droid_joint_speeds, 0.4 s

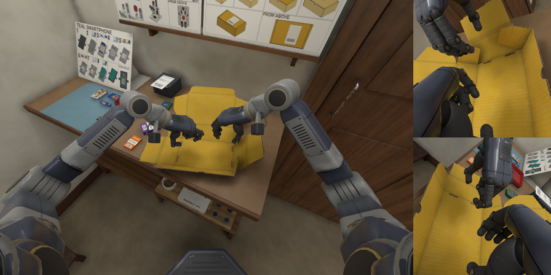R joints 33 56 -55 96 68 -86 -22, 492 -67 131, 1 2 -100, 40 91 2, 43, tips 15 20 124, 21 77 125, 4 78 125, -13 80 122, -27 82 109. L joints 40 62 -71 91 80 -73 -31, 496 72 92, 1 -4 -100, -30 95 -4, 27, tips 16 -18 107, 16 -76 107, 6 -43 74, -10 -41 66, -21 -39 60. Torso joints 548. Base. Head 0 50. Camera 115 5 585, 64 0 -77, 0 -100 0

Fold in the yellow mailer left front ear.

[-0.09, -0.16, -0.14, -0.08, -0.22, 0.19, 0.01, 0.47, 0.000, 0.000, 0.000, 0.000, 0.000, 0.000, 0.000, 0.001, -0.002, 0.000, 0.000, 0.000, 0.000, 0.000, 0.000, 0.38, -0.13, -0.14, 0.50, -0.35, 0.03, 0.61, 0.70, 0.000, 0.000, 0.000, 0.000, 0.000, 0.000, 0.000, 0.000, 0.000, 0.000, 0.000, 0.000, 0.000, 0.000, 0.000, -0.002, 0.000, 0.000, 0.000, 0.00, 0.00]
